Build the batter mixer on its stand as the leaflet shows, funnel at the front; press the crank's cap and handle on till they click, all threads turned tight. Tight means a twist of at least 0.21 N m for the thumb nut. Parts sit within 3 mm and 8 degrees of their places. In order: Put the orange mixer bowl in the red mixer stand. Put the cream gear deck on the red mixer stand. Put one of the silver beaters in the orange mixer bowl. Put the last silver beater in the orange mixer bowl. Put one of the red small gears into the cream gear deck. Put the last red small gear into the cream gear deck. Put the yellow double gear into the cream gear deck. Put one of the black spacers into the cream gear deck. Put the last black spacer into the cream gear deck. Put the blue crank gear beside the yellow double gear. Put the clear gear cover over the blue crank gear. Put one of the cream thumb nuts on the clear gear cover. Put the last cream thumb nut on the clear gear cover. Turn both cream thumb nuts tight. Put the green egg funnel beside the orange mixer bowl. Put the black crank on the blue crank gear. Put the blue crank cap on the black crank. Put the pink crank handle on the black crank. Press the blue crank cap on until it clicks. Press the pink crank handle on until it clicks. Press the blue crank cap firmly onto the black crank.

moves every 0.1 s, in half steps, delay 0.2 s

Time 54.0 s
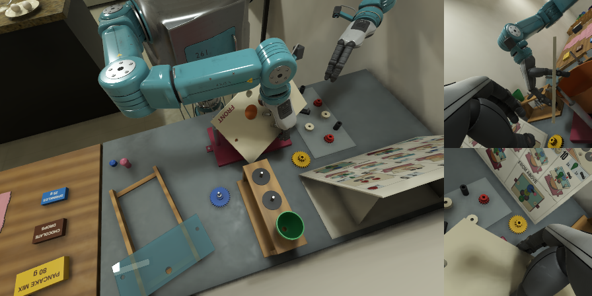C560 R523614340485583554549554431090t512496625i523601626m504602626e445564324 L562597362472587458548550572027t515474624i521432625m504432625e593557468

hold
Rt501533501m500480499
hold
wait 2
Rt502528501i498480502
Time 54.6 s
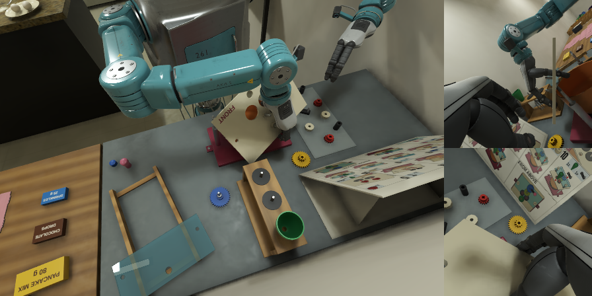C560 R523614340484583554549554431086t511499625i523599626m504601626e445565325 L562597362472587458548550572027t515474624i521432625m504432625e593557468

Rt505525493i499482495m500487498
Rt507542480i499464484m500464493
Ri499465484m500464493
Rt505531485i498470487
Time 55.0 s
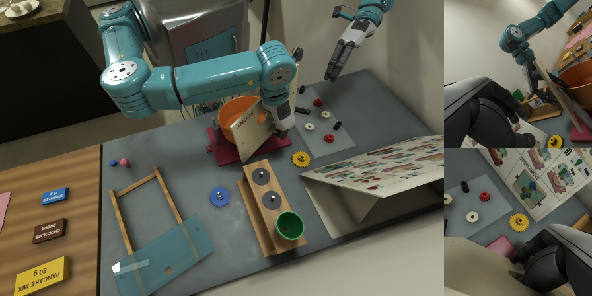C560 R523616341483583554548555432028t514533624i521570628m504581625e445565325 L562597362472586458548550572027t515474624i521432625m504432625e593557468

Ri496475489
R498498505t506532485i493479491
R501496502504506503500
R504494498505508502500
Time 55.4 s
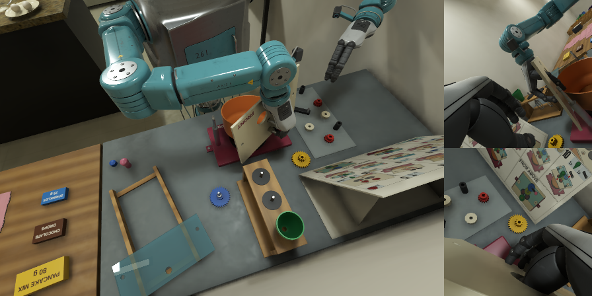C560 R523615340484584552550553431018t512535622i527561625m503574627e445565324 L562597362472586458548550572027t515474624i521432625m504432625e593557468

R505492497504510500500
R508492494503510501500
R508492489502508499500t508532486i496481492m501481492
R506494490502506499500
